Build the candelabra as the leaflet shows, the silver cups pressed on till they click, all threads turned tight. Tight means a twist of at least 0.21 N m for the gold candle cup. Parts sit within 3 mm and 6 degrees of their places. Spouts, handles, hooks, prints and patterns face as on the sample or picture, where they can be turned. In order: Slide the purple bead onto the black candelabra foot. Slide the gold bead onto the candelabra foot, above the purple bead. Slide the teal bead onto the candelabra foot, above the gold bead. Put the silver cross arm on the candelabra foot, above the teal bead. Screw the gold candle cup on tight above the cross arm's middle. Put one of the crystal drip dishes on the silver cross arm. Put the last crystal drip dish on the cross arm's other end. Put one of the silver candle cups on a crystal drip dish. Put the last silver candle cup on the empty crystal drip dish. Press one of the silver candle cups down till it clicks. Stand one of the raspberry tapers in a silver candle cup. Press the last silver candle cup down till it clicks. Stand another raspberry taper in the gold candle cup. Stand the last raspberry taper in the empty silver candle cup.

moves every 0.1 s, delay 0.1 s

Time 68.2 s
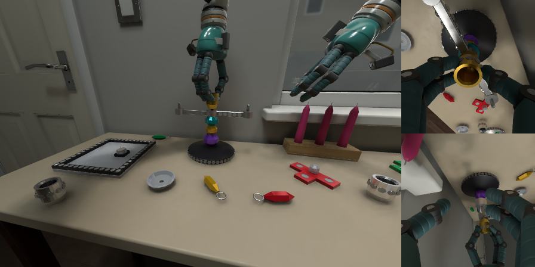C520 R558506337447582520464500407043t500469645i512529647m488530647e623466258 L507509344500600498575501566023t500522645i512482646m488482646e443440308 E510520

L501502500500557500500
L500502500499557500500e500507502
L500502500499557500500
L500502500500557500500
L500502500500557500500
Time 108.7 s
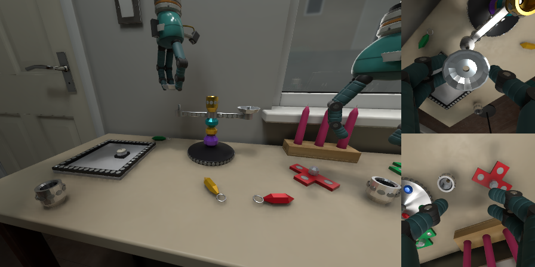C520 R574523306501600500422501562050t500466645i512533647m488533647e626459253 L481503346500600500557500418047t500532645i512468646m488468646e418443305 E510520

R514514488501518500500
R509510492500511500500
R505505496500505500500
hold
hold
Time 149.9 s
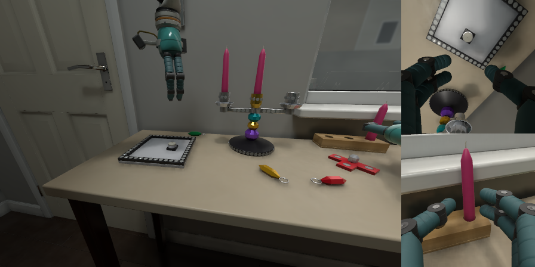C520 R629530344548506587588500452028t500477645i512522647m488522647e625467255 L480509348500600500465500594041t500529646i512472646m488472647e421438304 E510520

R507501514t500505500i500495500m500495500
R504501507
Rt500503501i500497501m500497501
Rt500504500i500495500m500496500
Rt500504500i500495500m500495500
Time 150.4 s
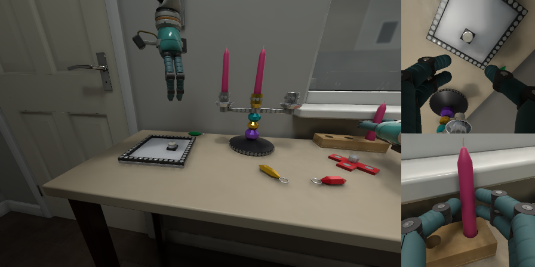C520 R633531351548506587588501452016t500483645i512516647m488516647e624469258 L480509348500600500465500594041t500529646i512472646m488472647e421438304 E510520

Rt500502499i500498499m500498499
Rt500510496i500493497m500492497
Rt500518491i500487494m500486494
R499499499502500499500t500521489i500484493m500484493
R499498497503500499500t500520490
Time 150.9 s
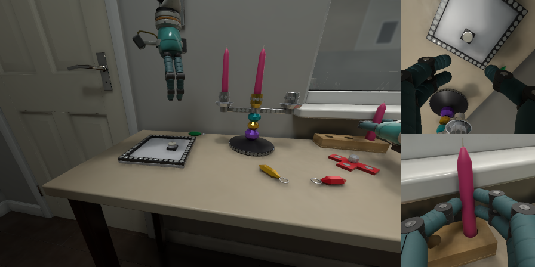C520 R633531351548506587588501452012t500485645i512514646m488514647e624469258 L480509348500600500465500594041t500529646i512472646m488472647e421438304 E510520

R500496498m500484493
R500493499501500500500t500519491
R500489500
R500485500
R500483501
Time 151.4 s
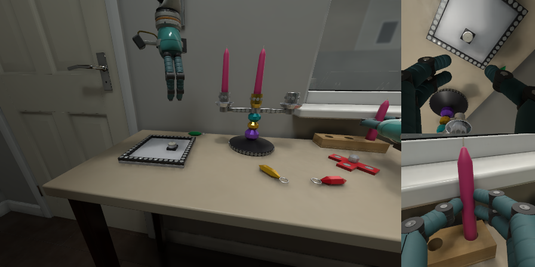C520 R633528350548503588588501452011t500486644i512513646m488514646e624468257 L480509348500600500465500594041t500529646i512472646m488472647e421438304 E510520

R497482500500499500500
R486479500500496500500
R471476501499492500500e503482492
R461473501499490500500e501479494
R457471500498489500500
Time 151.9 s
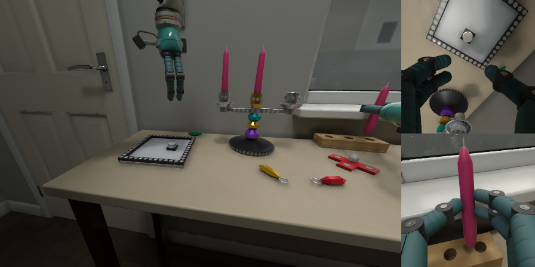C520 R626517350543504590590501457011t500486644i512513646m488514646e626461253 L480509348500600500465500594041t500529646i512472646m488472647e421438304 E510520

R455471500498488500500
R454472500499488500500
R454472500500488500500
R453472500500488500500
R453472500500488500500 L500500500
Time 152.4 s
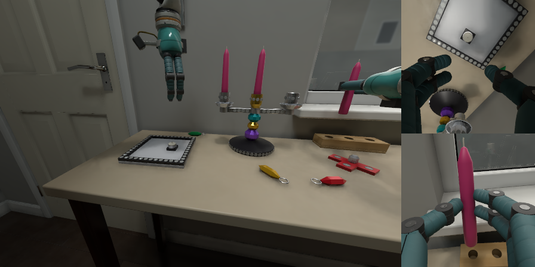C520 R602502350523506597597500477011t500486644i512513646m488514646e626452249 L480509348500600500465500594041t500529646i512472646m488472647e421438304 E510520

R454473500500488500500e495486502
R454473500500488500500e493485504
R455474499500488500500e493487504
R460478499500490500500e494489504
R466480500500492500500
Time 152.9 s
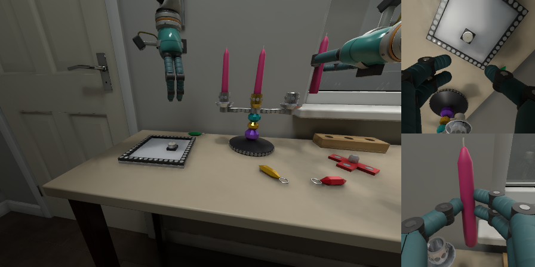C520 R576488350501506600600500499011t500486644i512513646m488514646e624445250 L480509348500600500465500594041t500529646i512472646m488472647e421438304 E510520

R475486500500494500500
R485490500500496501500
R493496500
R498499500500499500500
R500500500
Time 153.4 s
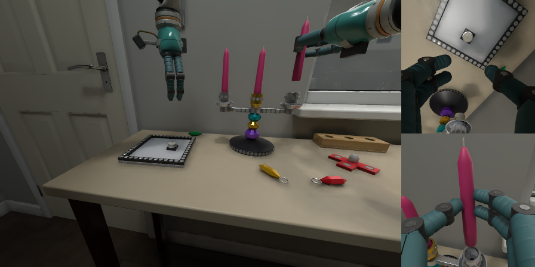C520 R564480350492507599600500508011t500486644i512513646m488514646e622441252 L480509348500600500465500594041t500529646i512472646m488472647e421438304 E510520

hold
R500501500501500500500
R500507499503500500500
R501513498504500501500
R502516497504500501500
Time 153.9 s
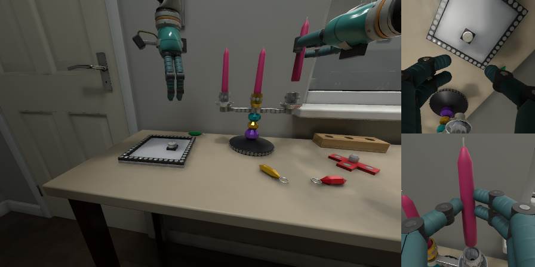C520 R564481349491505600600500509011t500486644i512513646m488514646e622442253 L480509348500600500465500594041t500529646i512472646m488472647e421438304 E510520

R501515498
R501512499501500500500
R500508500
R500506500
R500505500
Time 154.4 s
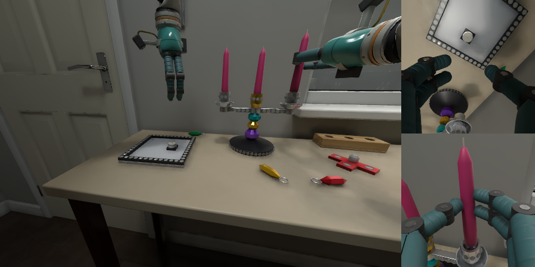C520 R565488349491501600600500509011t500486644i512513646m488514646e622448255 L480509348500600500465500594041t500529646i512472646m488472647e421438304 E510520

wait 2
R500500500
hold
R500501500t500522489i500481491m500481491
R500503500t500525487i500479490m500478490
R500504500t500526486i500478489
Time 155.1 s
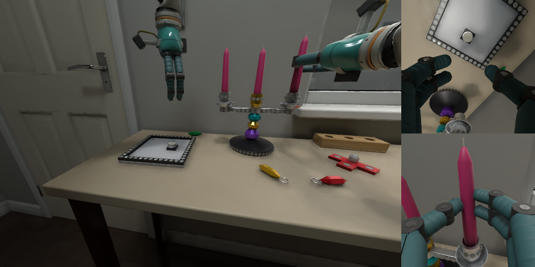C520 R565490349491501600600500509011t500486644i512513646m488514646e622448256 L480509348500600500465500594041t500529646i512472646m488472647e421438304 E510520

R500506500i500478490m500478490
R500509500
R501510500
R501510500
R501511500
